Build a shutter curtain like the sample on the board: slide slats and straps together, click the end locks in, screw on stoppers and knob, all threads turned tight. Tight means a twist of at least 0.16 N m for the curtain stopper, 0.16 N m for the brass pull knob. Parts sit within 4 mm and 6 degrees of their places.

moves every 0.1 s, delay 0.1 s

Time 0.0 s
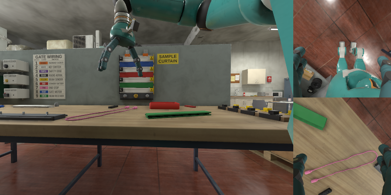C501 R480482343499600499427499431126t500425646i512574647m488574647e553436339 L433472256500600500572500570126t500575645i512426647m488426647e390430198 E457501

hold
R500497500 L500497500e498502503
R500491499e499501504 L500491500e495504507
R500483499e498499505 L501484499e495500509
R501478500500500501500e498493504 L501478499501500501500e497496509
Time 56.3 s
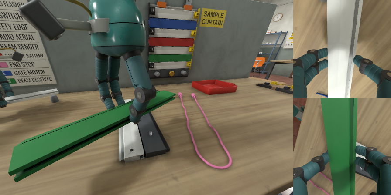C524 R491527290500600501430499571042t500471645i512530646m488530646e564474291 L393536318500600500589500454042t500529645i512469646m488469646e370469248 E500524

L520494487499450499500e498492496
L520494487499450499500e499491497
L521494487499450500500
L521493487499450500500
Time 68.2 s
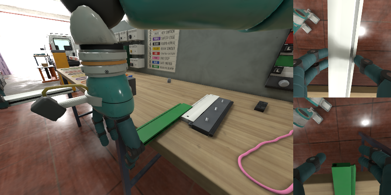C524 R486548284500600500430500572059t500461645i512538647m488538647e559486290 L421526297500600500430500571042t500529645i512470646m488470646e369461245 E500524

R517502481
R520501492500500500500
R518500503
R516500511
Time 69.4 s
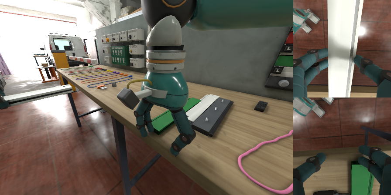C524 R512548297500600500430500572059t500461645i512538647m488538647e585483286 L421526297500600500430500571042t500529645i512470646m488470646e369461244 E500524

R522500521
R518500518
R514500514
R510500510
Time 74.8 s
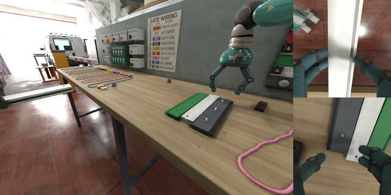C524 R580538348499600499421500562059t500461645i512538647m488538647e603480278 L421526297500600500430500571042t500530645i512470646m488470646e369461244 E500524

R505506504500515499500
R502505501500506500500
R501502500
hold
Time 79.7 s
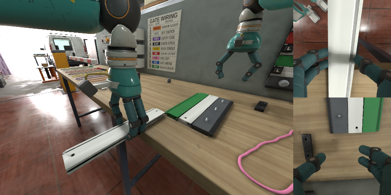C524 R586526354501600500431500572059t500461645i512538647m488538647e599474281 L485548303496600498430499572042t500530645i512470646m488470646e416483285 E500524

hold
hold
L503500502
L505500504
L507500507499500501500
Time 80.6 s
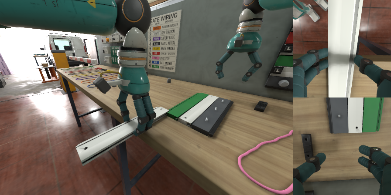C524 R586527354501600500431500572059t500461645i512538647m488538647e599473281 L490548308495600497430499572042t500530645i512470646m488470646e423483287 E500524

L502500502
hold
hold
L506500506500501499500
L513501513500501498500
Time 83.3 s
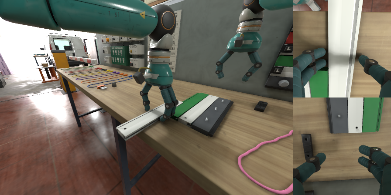C524 R586527354501600500431500572059t500461645i512538647m488538647e599473281 L505548322498600497431500572060t500539646i512462646m488462647e441483289 E500524

L482499484502500498500
L472499475502500498500
L465499468
L461500463
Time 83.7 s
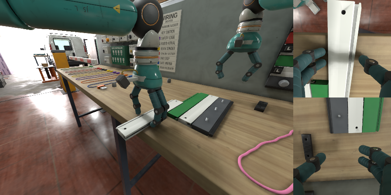C524 R586526354501600500431500572059t500461645i512538647m488538647e599473281 L494548312500600500431500572060t500539646i512462646m488462647e424483288 E500524

L461500463
L463500466
L467500471e465494486
L472501486
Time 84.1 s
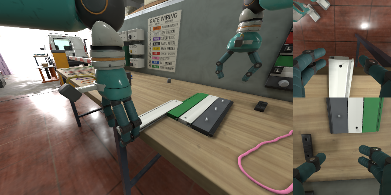C524 R586526354501600500431500572059t500461645i512538647m488538647e599474281 L477548296500600500431500572060t500539646i512462646m488462647e406482281 E500524

L478501502
L486502512
L494501518
L504500518
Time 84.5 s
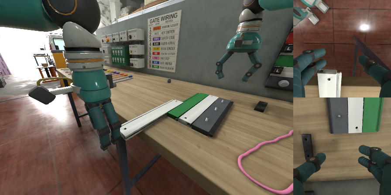C524 R586527354501600500431500572059t500461645i512538647m488538647e599474281 L472549301500600499431500572060t500539646i512462646m488462647e401481279 E500524

L513500516
L519500518
L522499521m500499500
L524499522
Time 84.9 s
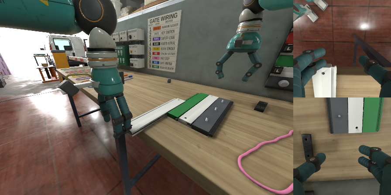C524 R586527354501600500431500572059t500461645i512538647m488538647e599474281 L479548309500600499431500572060t500539646i512462646m488462647e410482283 E500524

L525500522
L525500523
L524500523
L524499523
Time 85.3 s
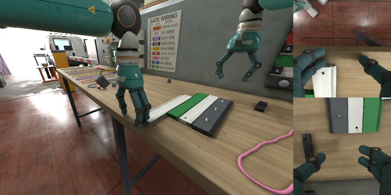C524 R586527354501600500431500572059t500461645i512538647m488538647e599474281 L489548319499600499431500572060t500539646i512462646m488462647e423483287 E500524

L524500522
L520500519
L515500514
L511500510
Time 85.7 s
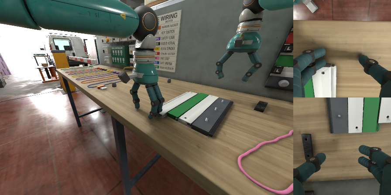C524 R586527354501600500431500572059t500461645i512538647m488538647e599474281 L498548327499600499431500572061t500539646i512462646m488462647e435483289 E500524

L508500507
L504500504
hold
hold
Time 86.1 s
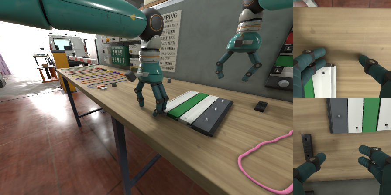C524 R586527354501600500431500572059t500461645i512538647m488538647e599474281 L500548330500600499431500572061t500539646i512462646m488462647e439483289 E500524

hold
R496494494500495500500 L497491498
R491487488500490500500 L493481496500499500500
R485480481500485500500 L485474495500496500500
R480475476500481500500 L475473496500492500500
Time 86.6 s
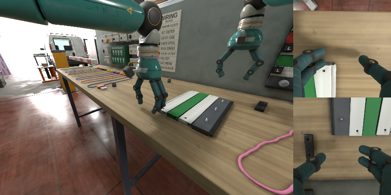C524 R582521349501600501421500562059t500461645i512538647m488538647e603472278 L497541328500600500429500570061t500539646i512462646m488462647e434479289 E500524

R477472473500478501500 L467472497500488500500
R476470472500477501500 L462471498499486500500
R476470472499476500500 L459471498499485500500
R477470472499477500500e506480494 L459471498500484500500
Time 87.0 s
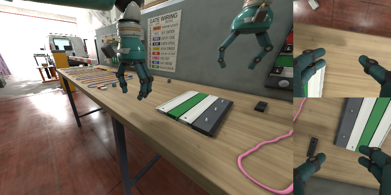C524 R573510338500600501407500536059t500461645i512538647m488538647e609466274 L483530327500600500418500557061t500539646i512462646m488462647e418472287 E500524

R478472473499478500500e505477493 L459471498500484500500
R480475476499481500500e502478494 L460471498499485500500
R485481483500486501500e500481496 L460470499499485500500
R491489489499491501500e500488497 L459472499500485500500
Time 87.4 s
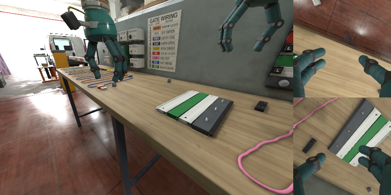C524 R564498327500600501400500505059t500461645i512538647m488538647e610457271 L465517326501600500407501536061t500539646i512462646m488462647e404465281 E500524

R496495495499495500500 L460471498500485500500
L460470498500485501500
L462473499499485501500
R500500500 L466476499499487500500
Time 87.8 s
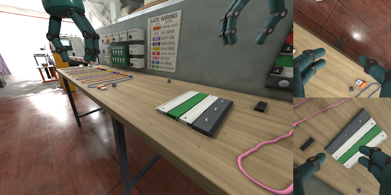C524 R562497325500600500400500499059t500461645i512538647m488538647e610456271 L447504325500600500401500513061t500539646i512462646m488462647e394459273 E500524

L475482499500490500500
L484488499500494500500
L492494500500497500500
hold
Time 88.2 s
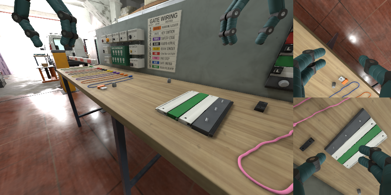C524 R562497325500600500400500499059t500461645i512538647m488538647e610456271 L437497324501600500400501499061t500539646i512462646m488462647e390457270 E500524

hold
hold
B500500499
B501498496
B501496491
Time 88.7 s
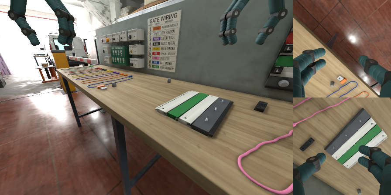C524 R562497325500600500400500499059t500461645i512538647m488538647e611456271 L437497324501600500400501499061t500539646i512462646m488462647e390457270 E500524

B501494487
B501491482
B502489478
B502487474
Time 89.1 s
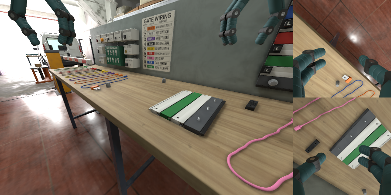C524 R562497325500600500400500499059t500461645i512538647m488538647e612456270 L437497324501600500400501499061t500539646i512462646m488462647e391457271 E500524

B503485470
B503483465
B503482461
B503480457
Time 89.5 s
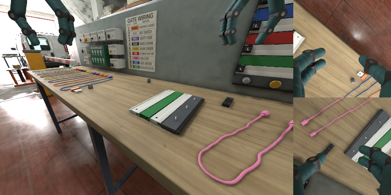C524 R562497325500600500400500499059t500461645i512538647m488538647e610456271 L437497324501600500400501499061t500539646i512462646m488462647e390457270 E500524

B503477453
B504475450
B504474446
B504473443
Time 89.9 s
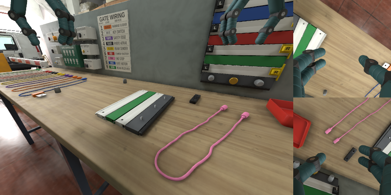C524 R562497325500600500400500499059t500461645i512538647m488538647e610456271 L437497324501600500400501499061t500539646i512462646m488462647e390457270 E500524

B504471439
B504469437
B504468434
B505467431
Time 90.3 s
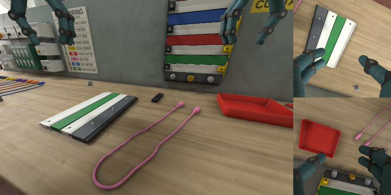C524 R562497325500600500400500499059t500461645i512538647m488538647e610456271 L437497324501600500400501499061t500539646i512462646m488462647e390456270 E500524

B505465428
B505464426
B504463424
B504463423
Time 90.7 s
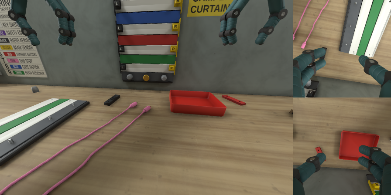C524 R562497325500600500400500499059t500461645i512538647m488538647e614456268 L437497324501600500400501499061t500539646i512462646m488462647e394456273 E500524

B505462421
B505461420
B505461419
B505460418
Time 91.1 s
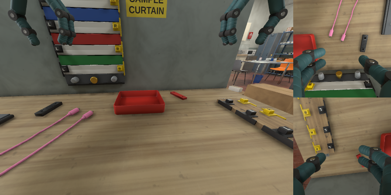C524 R562497325500600500400500499059t500461645i512538647m488538647e610456271 L437497324501600500400501499061t500539646i512462646m488462647e390456270 E500524

B505460417
B505460417
B504460417
B504460418
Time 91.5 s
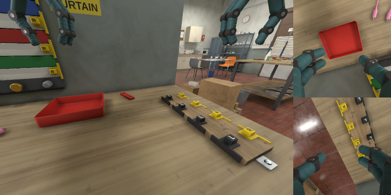C524 R562497325500600500400500499059t500461645i512538647m488538647e610456271 L437497324501600500400501499061t500539646i512462646m488462647e390456269 E500524

B505460418
B505460418
B505460418
B505461420
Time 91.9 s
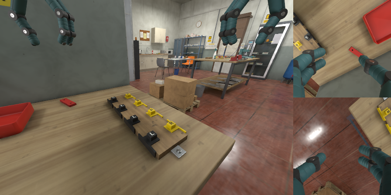C524 R562497325500600500400500499059t500461645i512538647m488538647e615456268 L437497324501600500400501499061t500539646i512462646m488462647e394457273 E500524

B505462422
B505463423
B504464424
B504465426
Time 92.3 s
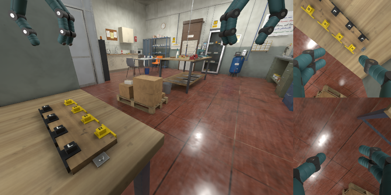C524 R562497325500600500400500499059t500461645i512538647m488538647e614456268 L437497324501600500400501499061t500539646i512462646m488462647e394456273 E500524

B505465429
B505467432
B504468434
B504470437
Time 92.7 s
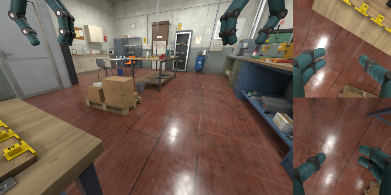C524 R562497325500600500400500499059t500461645i512538647m488538647e610456271 L437497324501600500400501499061t500539646i512462646m488462647e390456270 E500524

B504471441
B504472444
B504474447
B504476450
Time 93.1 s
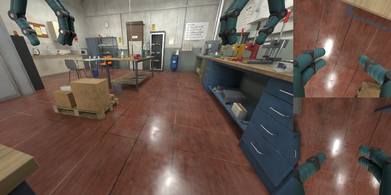C524 R562497325500600500400500499059t500461645i512538647m488538647e610456271 L437497324501600500400501499061t500539646i512462646m488462647e390456270 E500524

B503478453
B503480457
B503482462
B503483466
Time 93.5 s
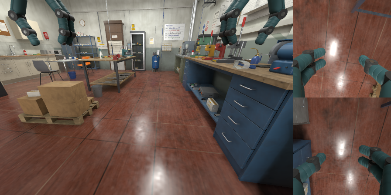C524 R562497325500600500400500499059t500461645i512538647m488538647e612456270 L437497324501600500400501499061t500539646i512462646m488462647e392457271 E500524

B503485470
B502488474
B502490479
L498500499500500500500 B501492483
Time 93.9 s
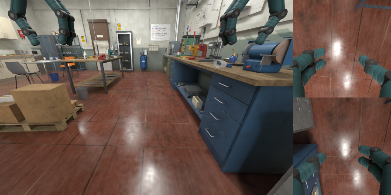C524 R562497325500600500400500499059t500461645i512538647m488538647e610456271 L437497324501600500400501499061t500539646i512462646m488462647e390457270 E500524

B501494487
L500500500 B501496492
hold
B507500499
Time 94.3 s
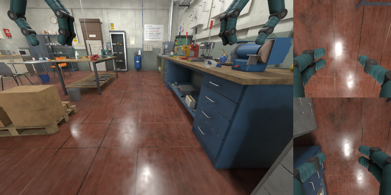C524 R562497325500600500400500499059t500461645i512538647m488538647e610456271 L437497324500600500400500499061t500539646i512462646m488462647e390456270 E500524

B521500500
B537500500
B547500500
B551500500
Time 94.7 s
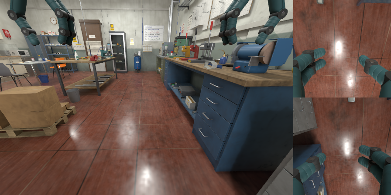C524 R562497325500600500400500499059t500461645i512538647m488538647e610456271 L437497324501600500400501499061t500539646i512462646m488462647e390457270 E500524

B546500500
B534500500
B517500500
B505500501
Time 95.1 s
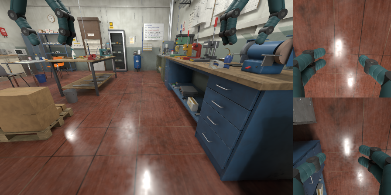C524 R562497325500600500400500499059t500461645i512538647m488538647e610455270 L437497324501600499400501499061t500539646i512462646m488462647e390456269 E500524

B504500505
B511500510
B519500514
B526501519
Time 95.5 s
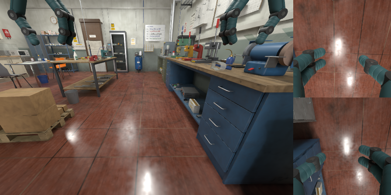C524 R562497325500600500400500499059t500461645i512538647m488538647e610456272 L437497324501600500400501499061t500539646i512462646m488462647e390457270 E500524

B532501523
B538502528
B543502532
B548502535
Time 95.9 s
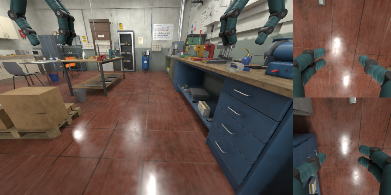C524 R562496325500600500400500499059t500461645i512538647m488538647e609456276 L437497324501600500400501499061t500539646i512462646m488462647e389457271 E500524

B552502538
B556503542
B560504545
B563504547
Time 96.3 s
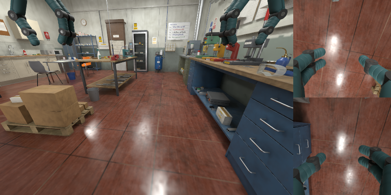C524 R562497325500600500400500499059t500461645i512538647m488538647e608456277 L437497324500600500400500499061t500539646i512462646m488462647e388457271 E500524

B566504550
B569504552
B570504552
B571505553
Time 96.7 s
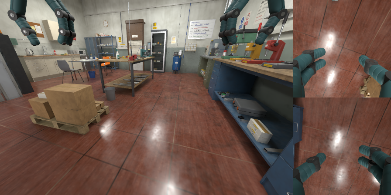C524 R562497325500600500400500499059t500461645i512538647m488538647e608456278 L437497324501600500400501499061t500539646i512462646m488462647e388457272 E500524

B572505554
B572505554
B572505554
B570505552
